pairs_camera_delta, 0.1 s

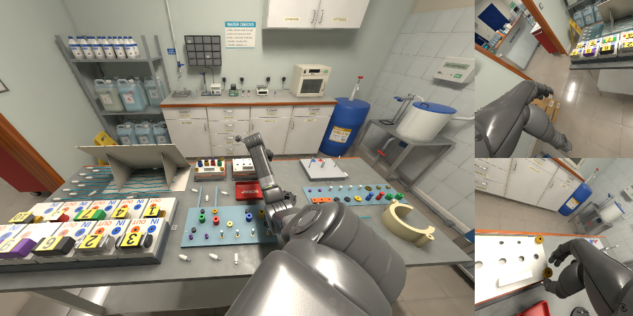R 124 34 854, 0 80 61, 62 -48 63, 32, tips 15 23 124, 23 70 126, 6 71 125, -10 40 66, -22 39 59. L -550 302 -141, 0 79 61, 75 40 -53, 96, tips 15 12 123, 21 -106 124, 4 -106 125, -13 -107 122, -28 -104 102. Base. Head -48 38. Camera 640, 0 -79 -61

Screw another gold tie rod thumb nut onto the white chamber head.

R: position x=+0 y=-1 z=+0 rotation rx=+0.1 ry=-23.3 rz=-17.3 grip=+1 thumb thumb_x=+0 thumb_y=+0 thumb_z=+1 index index_x=+0 index_y=+0 index_z=+0 middle middle_x=+0 middle_y=+0 middle_z=+0 ring ring_x=+0 ring_y=+0 ring_z=+1 little little_x=+0 little_y=+0 little_z=-1 | L: position x=+0 y=+0 z=+0 rotation rx=+0.0 ry=+0.0 rz=+0.1
